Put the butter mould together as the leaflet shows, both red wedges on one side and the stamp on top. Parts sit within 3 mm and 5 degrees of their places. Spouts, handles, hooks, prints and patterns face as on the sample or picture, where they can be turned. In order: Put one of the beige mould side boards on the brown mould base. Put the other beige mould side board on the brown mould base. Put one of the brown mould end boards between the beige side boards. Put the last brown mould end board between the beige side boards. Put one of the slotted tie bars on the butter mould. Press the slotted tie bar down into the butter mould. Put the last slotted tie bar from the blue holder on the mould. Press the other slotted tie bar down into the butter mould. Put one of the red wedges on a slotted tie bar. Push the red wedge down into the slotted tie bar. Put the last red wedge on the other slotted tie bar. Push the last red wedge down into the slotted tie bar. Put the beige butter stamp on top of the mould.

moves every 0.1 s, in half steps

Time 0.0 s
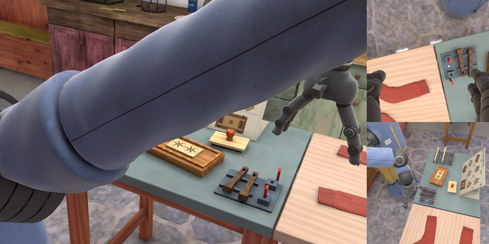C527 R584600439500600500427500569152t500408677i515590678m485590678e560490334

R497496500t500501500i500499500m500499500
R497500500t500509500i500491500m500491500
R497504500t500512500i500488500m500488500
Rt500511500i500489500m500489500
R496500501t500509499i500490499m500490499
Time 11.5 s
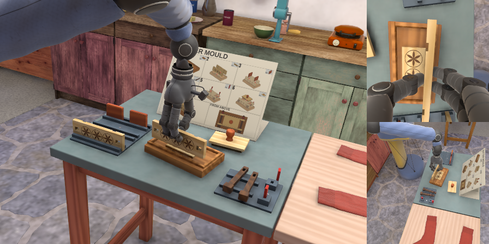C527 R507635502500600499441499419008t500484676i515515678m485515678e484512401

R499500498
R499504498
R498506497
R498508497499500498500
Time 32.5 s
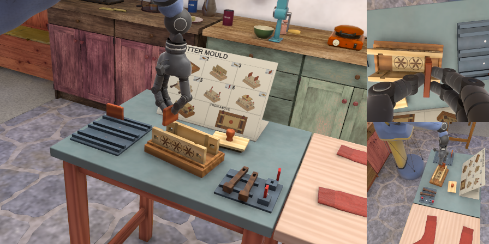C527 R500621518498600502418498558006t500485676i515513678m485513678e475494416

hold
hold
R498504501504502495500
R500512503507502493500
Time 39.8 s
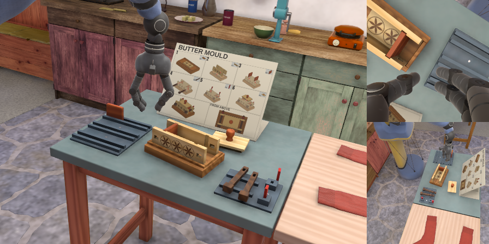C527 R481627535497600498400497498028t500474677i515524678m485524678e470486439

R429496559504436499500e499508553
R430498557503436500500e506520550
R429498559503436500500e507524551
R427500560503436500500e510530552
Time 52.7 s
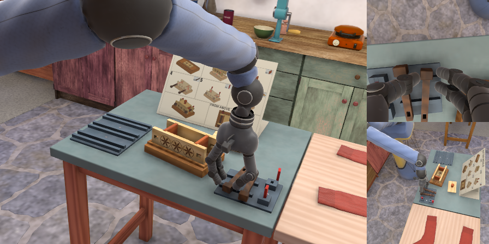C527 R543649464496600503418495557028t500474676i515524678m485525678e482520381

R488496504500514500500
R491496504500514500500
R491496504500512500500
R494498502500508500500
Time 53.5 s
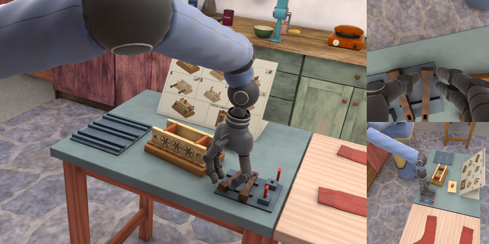C527 R541650465496600504425495566028t500474676i515524678m485525678e482522380

R500506497
R498504497
hold
R497496500
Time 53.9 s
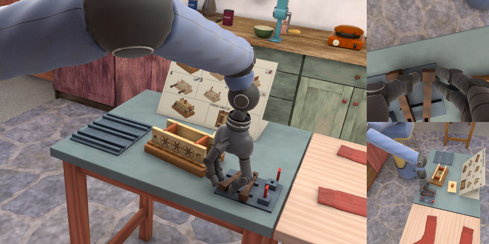C527 R541651465496600504425495566028t500474676i515524678m485525678e482523380

hold
Rt500504500i500497500m500496500
Ri500496500m500495500
Rt500504500m500499500
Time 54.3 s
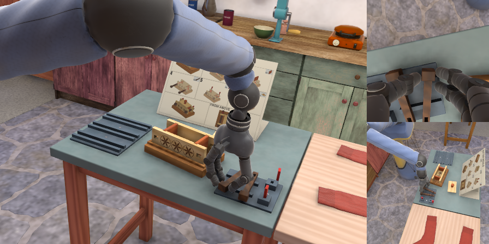C527 R541651465496600504425495566024t500477676i515523678m485524678e483523380

Rt500499500i500500501m500500499
Rt500504498i500497499m500495498
Rt500510496i500493497m500490497
Rt500515495i500489496m500486496
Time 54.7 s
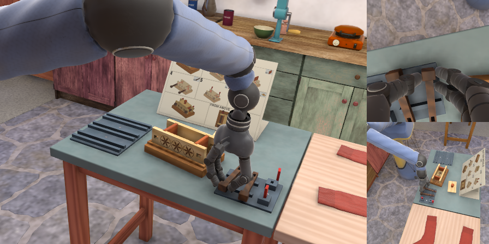C527 R541651465496600504425495566021t500479675i515521678m485524678e483523380

hold
Ri500488496m500486496
hold
hold
R499484496
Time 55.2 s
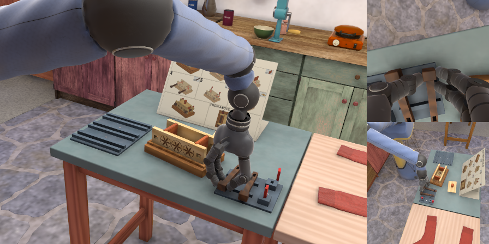C527 R541651466496600504425495566018t500481675i515522678m485523678e483523380

R498468497
R490442500
R477426506500502500500
R452420512
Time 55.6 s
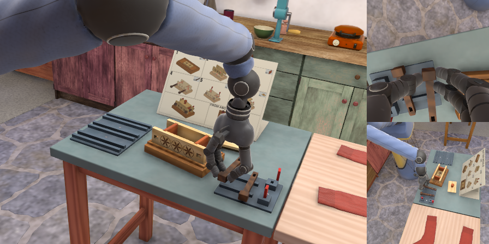C527 R540641466496600504426495567018t500481676i515521677m485521678e480517379

R427428518501502502500
R410446523501502502500
R398464526502502503500
R394478527502504503500
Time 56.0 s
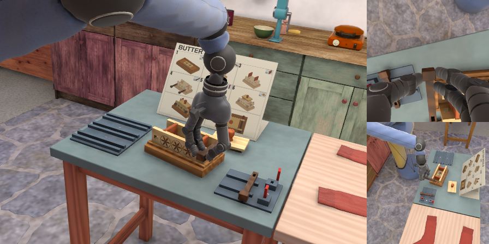C527 R522630470496600505427494568018t500481676i515521677m485521678e475511374

R392484528e493498487
R391486529501502504500e497500492
R389488531501502504500
R391488529502502503500
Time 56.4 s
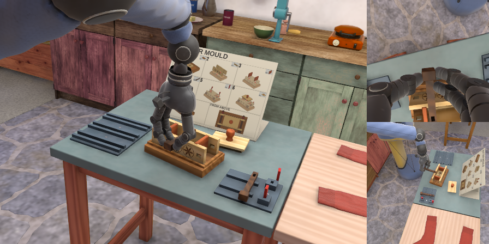C527 R500627477495600505428493569018t500481676i515521677m485521678e473510371

R391492529502502503500
R394502527502502503500
R401516527501502504500
R424534521501502504500
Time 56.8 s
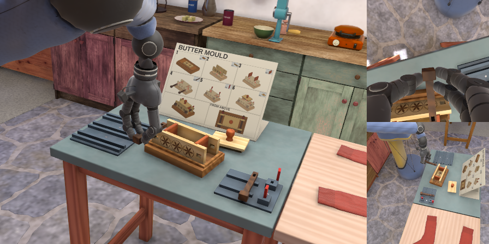C527 R480627482495600506429492570018t500481676i515521677m485521678e475514372

R451548513
R475542506502502503500
R488528501
R494510499
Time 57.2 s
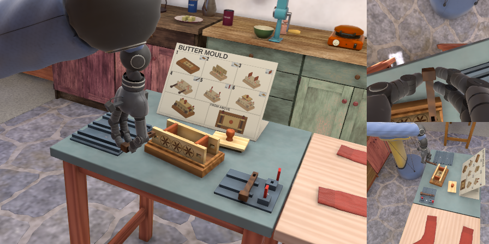C527 R472637484493600507431490571018t500481676i515521677m485521678e479520374

hold
hold
R497498500
hold
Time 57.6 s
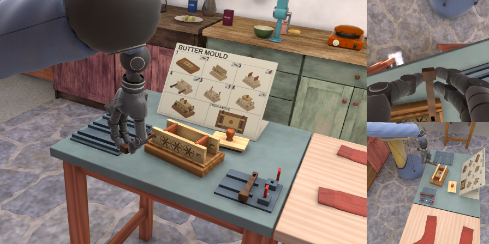C527 R471637484493599507431490571018t500481676i515521677m485521678e479520374

hold
hold
R498498501
hold
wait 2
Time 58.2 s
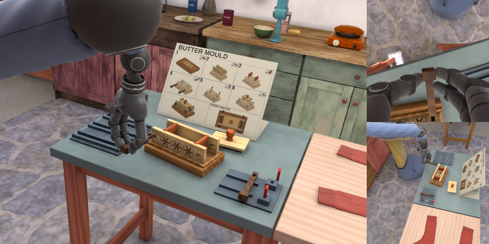C527 R471637485493599507431490571018t500481676i515521677m485521678e479520374

R497502500
R498510501500498500500
R501516504
R504518505500496497500
